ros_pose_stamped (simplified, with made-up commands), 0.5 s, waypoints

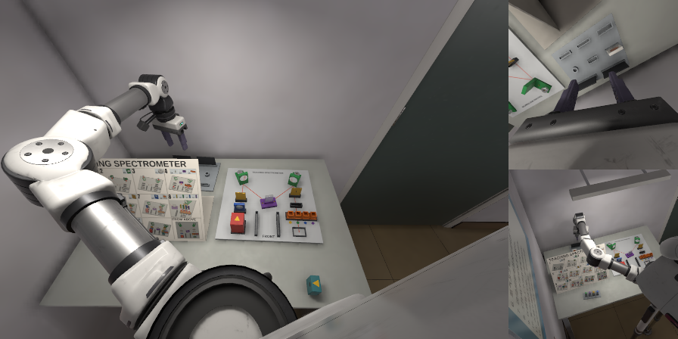R 862 68 193, -1 0 -100, 65 76 -1, 57. Base. Head -20 48. Camera 244 -27 655, 63 -23 -74, -34 -94 0
pose: {position: {x: 0.8625, y: 0.0676, z: 0.1928}, orientation: {x: -0.346, y: -0.938, z: 0.002, w: 0.005}}
gripper: {position: 0.0569}
base: {forward: 0.0000, left: 0.0000, turn_left: 0.000}
head: {pan: -0.348, tilt: 0.836}

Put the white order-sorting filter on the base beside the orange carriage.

pose: {position: {x: 0.8943, y: 0.1283, z: 0.1057}, orientation: {x: -0.211, y: -0.977, z: -0.003, w: 0.001}}
base: {forward: -0.0001, left: 0.0000, turn_left: 0.000}
head: {pan: -0.350, tilt: 0.837}
